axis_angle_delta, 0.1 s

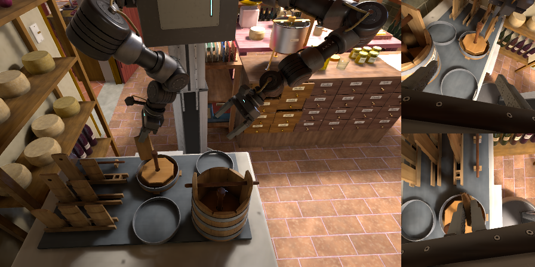R 374 -228 198, 4 -48 -88, -100 -8 -1, 11. L 416 74 255, 11 -76 -64, -99 -14 0, 110. Base. Camera 973 -92 774, -71 10 -70, 16 99 -1

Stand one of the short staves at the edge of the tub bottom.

right position: -3.0 3.4 -0.6; rotation: -0.01 0.07 -1.00 8.6; gripper: 0.0
left position: -0.1 0.1 0.0
base: 0.0 0.0 0.0
